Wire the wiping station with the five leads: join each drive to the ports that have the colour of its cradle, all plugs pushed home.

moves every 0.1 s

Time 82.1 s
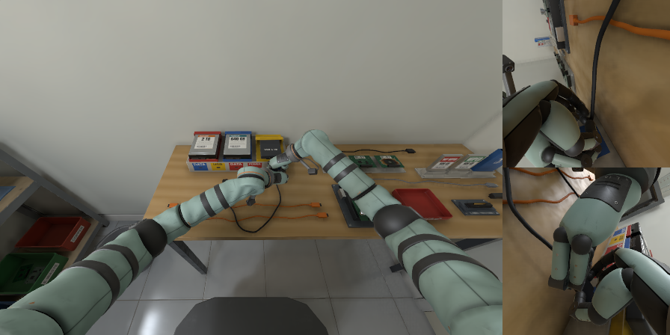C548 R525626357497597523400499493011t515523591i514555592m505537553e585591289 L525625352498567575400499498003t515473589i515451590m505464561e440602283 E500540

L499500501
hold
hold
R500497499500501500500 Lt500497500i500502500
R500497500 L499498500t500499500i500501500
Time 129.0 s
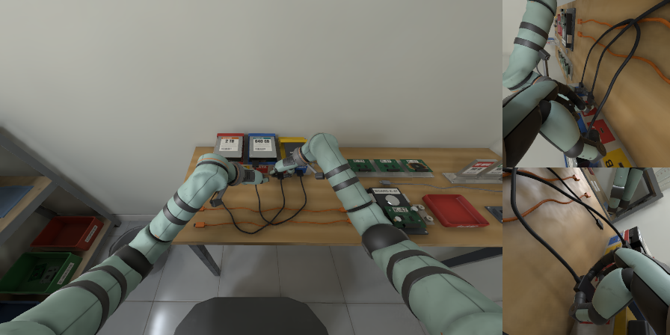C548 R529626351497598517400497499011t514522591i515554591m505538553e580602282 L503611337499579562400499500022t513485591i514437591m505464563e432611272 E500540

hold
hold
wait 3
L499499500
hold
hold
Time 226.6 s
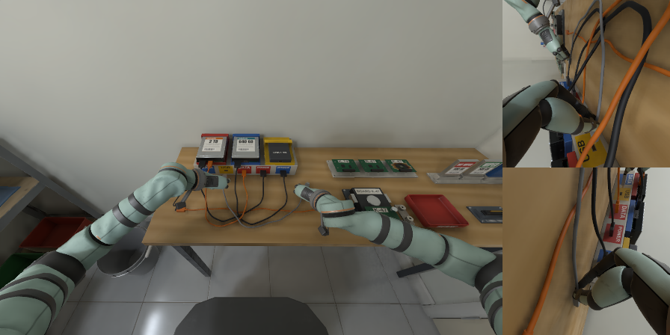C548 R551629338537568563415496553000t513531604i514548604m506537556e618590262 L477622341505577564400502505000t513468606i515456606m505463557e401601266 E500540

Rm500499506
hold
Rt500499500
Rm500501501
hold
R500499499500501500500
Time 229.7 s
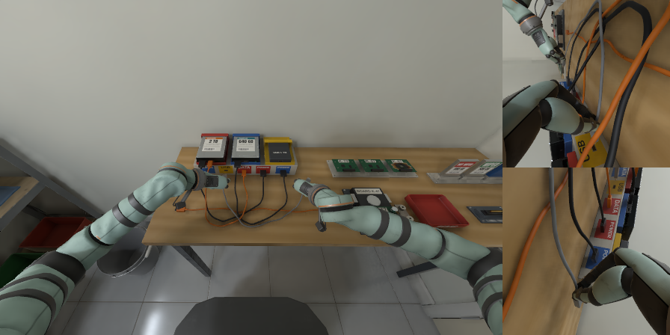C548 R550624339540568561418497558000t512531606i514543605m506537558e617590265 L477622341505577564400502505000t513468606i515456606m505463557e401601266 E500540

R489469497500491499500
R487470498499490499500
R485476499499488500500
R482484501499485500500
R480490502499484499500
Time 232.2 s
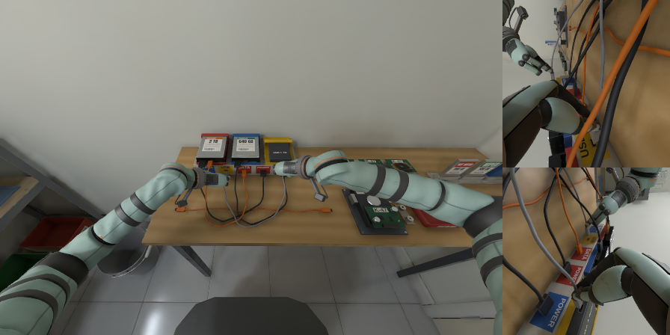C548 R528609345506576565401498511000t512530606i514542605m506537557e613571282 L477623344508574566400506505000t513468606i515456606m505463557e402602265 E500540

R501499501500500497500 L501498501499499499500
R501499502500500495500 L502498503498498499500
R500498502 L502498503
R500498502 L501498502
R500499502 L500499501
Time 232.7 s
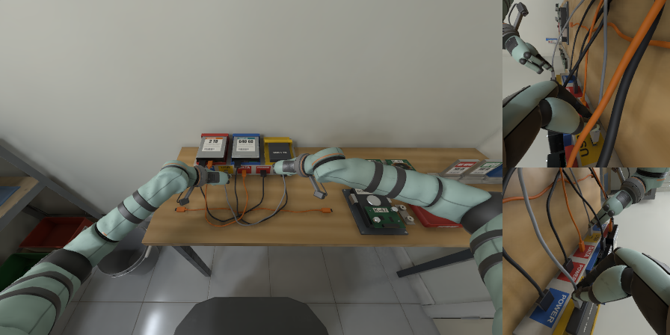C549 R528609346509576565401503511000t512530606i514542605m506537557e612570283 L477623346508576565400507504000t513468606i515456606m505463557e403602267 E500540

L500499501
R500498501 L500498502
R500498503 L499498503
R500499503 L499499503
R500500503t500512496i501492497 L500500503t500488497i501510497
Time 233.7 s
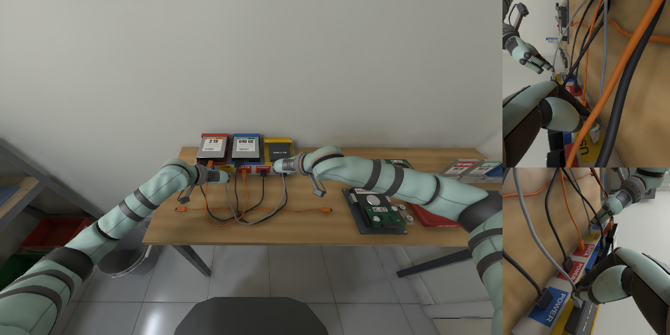C548 R528609348509576565401502511000t514531606i516542605m506537555e611570285 L477623347508576565400507503000t514466606i514459605m505463555e404602268 E500540

Rm500500498
Lt499486495i502511495
Lm500500499
hold
R500499501
hold
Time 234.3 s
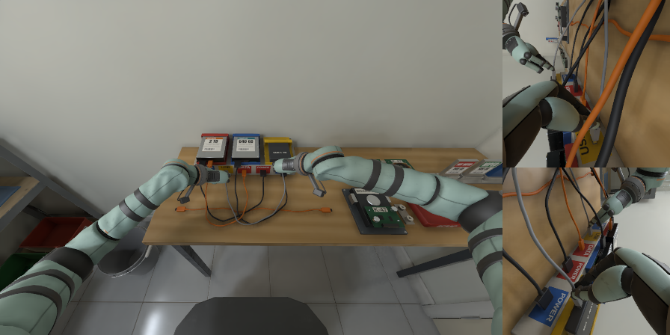C548 R528609348509576565401502511000t514531606i517542605m506537553e611570285 L477623347508576565400507503000t515465606i514458605m505462553e404602268 E500540

R500499503 L499499504
R501499505 L499499506
R501500507 L499500508
R501500509 L499501509
R501500510 L498501511
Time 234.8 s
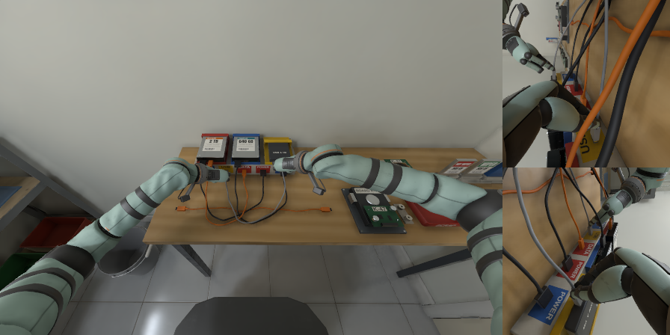C548 R528609350509576565401502511000t515531606i517542605m506537553e611570286 L477623349508576565400507504000t516465606i515458605m505462553e404601271 E500540

R501501511 L497501512
R502502511 L497502511
L498502510
R501501510
R500501508 L500501509
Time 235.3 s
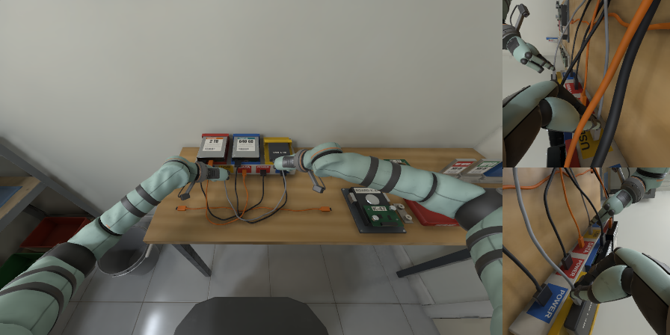C548 R529609352509576565401502511000t516531606i517541605m506537553e611570287 L477623351508576565400507504000t515466606i515460605m505462553e404601272 E500540

R500500505 L500501506
R500500502 L500501503
R499500500 L501500500
R499499498 L502500499
hold
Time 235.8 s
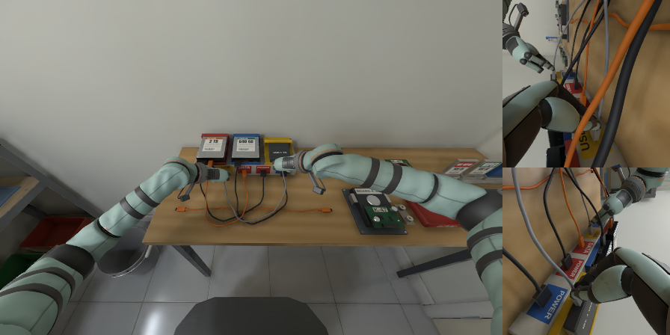C548 R528609350509576565401503511000t515531606i517541605m506537553e611570285 L477623349507576565400507503000t515467606i515460604m505462553e404601269 E500540

hold
Li502509496
Rt499511496i499493497m500500501 Lt499489497i501505498m500500502
Rt498503498i498501500m500500505 Lt498498498i499496500m500501506
Rt498497498i497508500m500499508 Lt497505498i497490501m500501506
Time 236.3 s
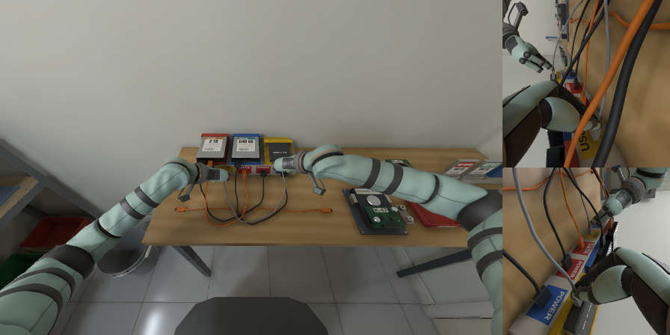C548 R528609349509576565401502511000t514531606i516543606m506537555e611570285 L477623349507576565400507503000t515467606i515459604m505463555e404601269 E500540

R500499500t499496499i498510500m500500507 Lt497506498i498488501m500500505
R500499500t499495499i498511499m499500505 Lt498507498i498489501m500500505
Ri497510500 Lt498506499i499494500m500501503
Rt499497499i498503500m500500501 Li499499500m500500502
Rt499498500i499499501 Lt498504500i500501500
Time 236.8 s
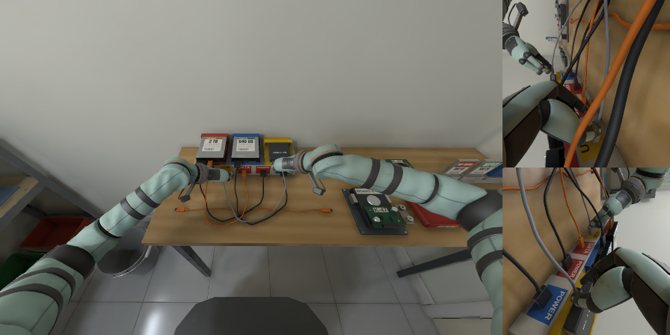C549 R528609349509576565401502511007t513526604i513554605m505537563e611570284 L477623348508576565400507503006t514474603i513447605m505464562e404601269 E500540

R500498497i500498500 L499497497
R500496495i500498500 L500496495t498501501
R500492493t500501501e502493500 L500493493t500498501
R500488491 L500488491
R501481489t501502500 L498480489
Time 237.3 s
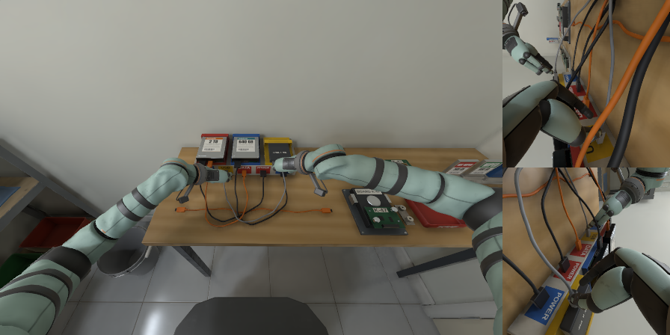C548 R528607347509576565401502511007t512525605i513552605m505537563e612567284 L477620346507576565400507503007t512475604i513448605m505463562e403601268 E500540

R503475488 L496473488e492493501
R505475488 L495468488t501499500
R507478488 L493466489
R507484490 L493471491
R505490493 L495478493
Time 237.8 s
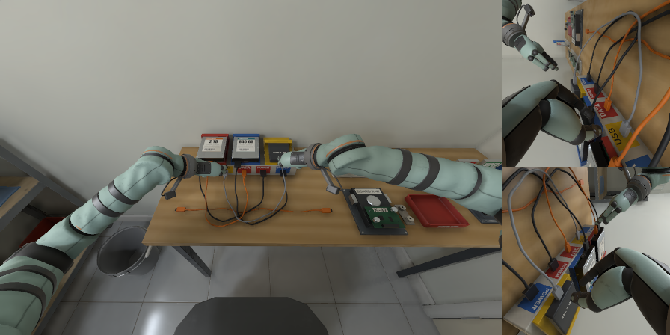C548 R531595341509576565401502511005t513527604i513552605m505537563e617559282 L474604340507576565400507503006t513474604i513448605m505463562e396594269 E500540

R503494496 L497487496
hold
hold
hold
R499499499
L500498499
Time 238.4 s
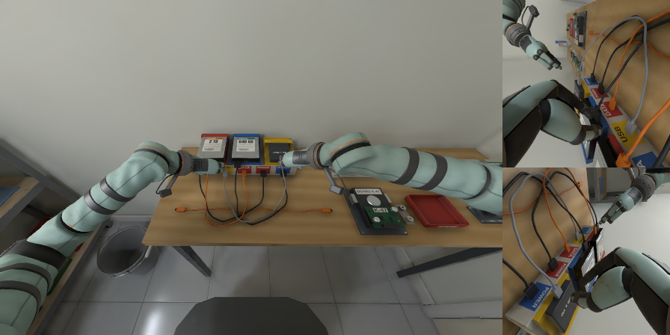C548 R532594340509576565401502511005t513527604i513552605m505537563e618558281 L474601339508576565400507503006t513474604i513448605m505463562e395592269 E500540

R501498498500501500500 L499496498500498500500
R503498498500504500500 L497495498500495500500
R505498500500507500500 L495494500500492501500
R506498503500510500500 L493493503500489501500
R508498506500513501500 L491494506499485500500
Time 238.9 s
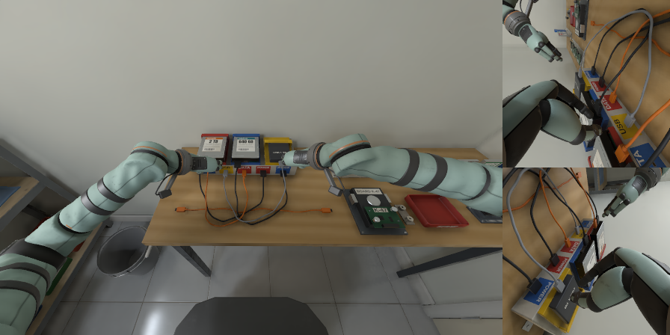C548 R534594341515576563402502521005t513527604i513552605m505537563e617559281 L471599340499576565401506492006t513474604i513448605m505463562e395591270 E500540

R510498508500514501500 L489495507499483500500
R510498508500514500500 L489495507499483501500e507504504
R510498508500515500500 L489494508499483501500
R510498508500515501500 L489494508500483501500
R509498508500515501500 L489495508500483501500
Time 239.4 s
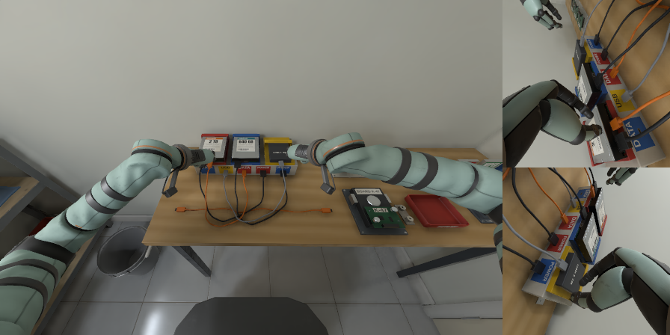C548 R540594345531577556412501547005t513527604i513552605m505537563e615561283 L464597345478577560408505460006t513474604i513448605m505463562e398592272 E500540

R509498508500515500500 L489495508499482501500
R510498508500515500500 L489495508499482501500
R510498508500514500500 L489496508499483501500
R510498508500514501500 L489495508499483501500
R510498508501515501500 L489495508499483501500
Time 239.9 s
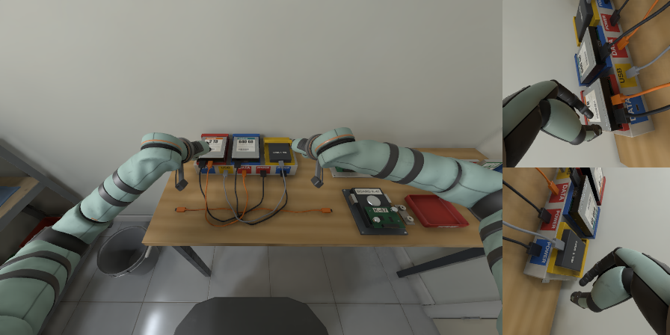C548 R545594350543577546426501568005t513527604i513552605m505537563e611562286 L458596349461578549424503435006t513474604i513448605m505463562e403592277 E500540

R510498508501515500500 L489495508500483501500
R510498508500514500500 L488495509500483501500
R509498508500514500500 L489495508499484500500
R508498507500513501500 L490496507499485501500
R507498505500510500500 L493496505500488501500
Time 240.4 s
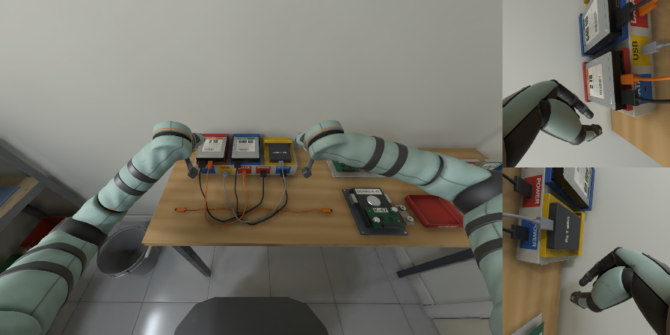C548 R551594354553578533448500585005t513527604i513552605m505537563e607562290 L451594353447578532449501414006t513474604i513448605m505463562e410592282 E500540

R504498503500506500500 L496496503500493500500
R502498501500503500500 L497498501500496500500
hold
hold
hold
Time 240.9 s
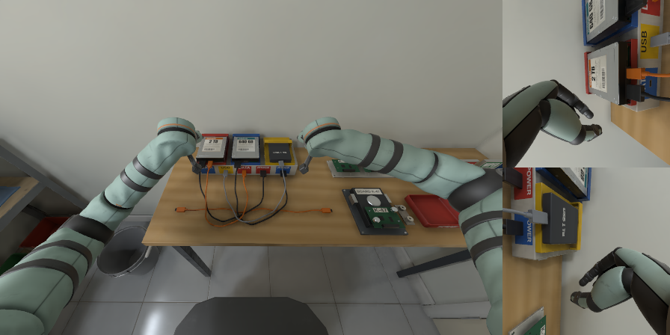C548 R553594356556578528455500589005t513527604i513552605m505537563e606562291 L449594355443578526458500409006t513474604i513448605m505463562e412592283 E500540

B497500500
B486500500
B471499500
B458498499
B449497499
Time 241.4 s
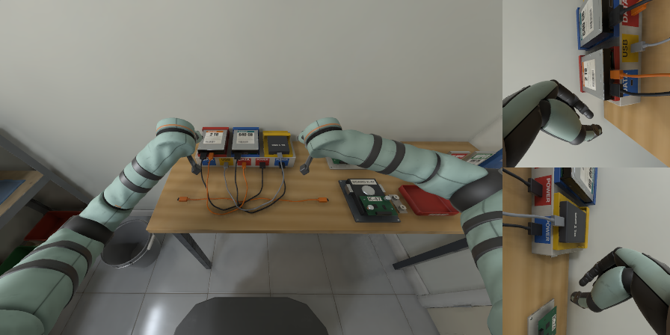C549 R553594354556578528455500589005t513527604i513552605m505537563e606562291 L449594353443578526458500409006t513474604i513448605m505463562e412592284 E500540

B445497499
B448498500
B457498500
R499502505 B470499499
B485500499
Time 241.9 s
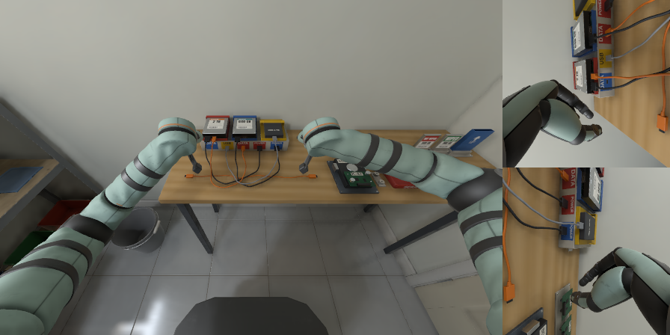C548 R553593357556578528455500589005t513527604i513552605m505537563e605563294 L449593356443578527458501409006t513474604i513448605m505463562e412592286 E500540

hold
hold
hold
L500496496
hold
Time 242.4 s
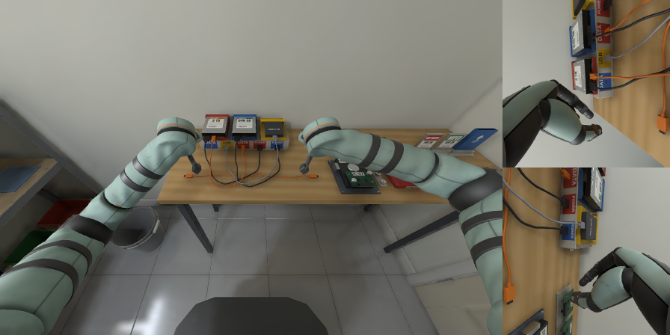C549 R553594356556578528455500589005t513527604i513552605m505537563e606562290 L449594355443578527458500409006t513474604i513448605m505463562e412592282 E500540

hold
hold
hold
hold
R500500499500502500500 L500500499500498500500
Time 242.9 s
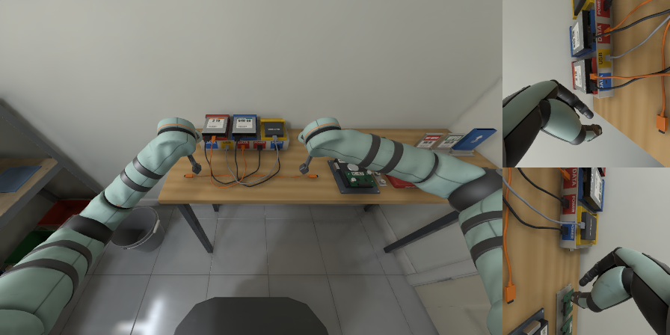C549 R553594356556578528455500590005t513527604i513552605m505537563e606562290 L449594355443578526458500409006t513474604i513448605m505463562e412592283 E500540

R499502498501504499500 L501502498501496501500
R498507499501507498500 L502507499501493502500
R498511500501510497500 L502511500501490503500
R498514501502512496500 L502515501502488504500
R498517500502514496500 L502517501502486504500
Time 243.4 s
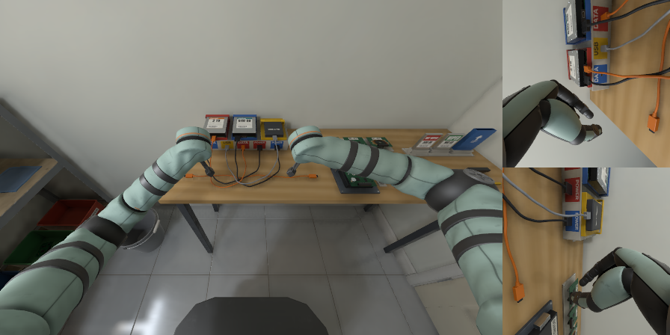C548 R552599356563575520469500595005t513527604i513552605m505537563e600566294 L450599355436575519472500404006t513474604i513448605m505463562e418596283 E500540

R498517500502515496500 L503517501502485504500
R498517500502514496500 L503517500502485505500
R499518499503513496500 L502518500502487504500
R499520499502512496500 L502520500502488504500
R500521500501510497500 L500521500502490503500
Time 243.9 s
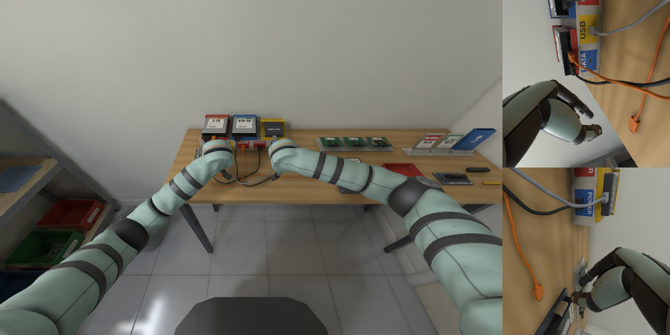C548 R552611356572569504497498600005t513527604i513552605m505537563e588576296 L451611356427569501501503400006t513474604i513448605m505463562e430600283 E500540

R502521500501506498500 L498521500501494502500e503501500
R503516499501503499500 L497516499
R502510498 L497510499500499500500
R501504498 L499504499
L500500499
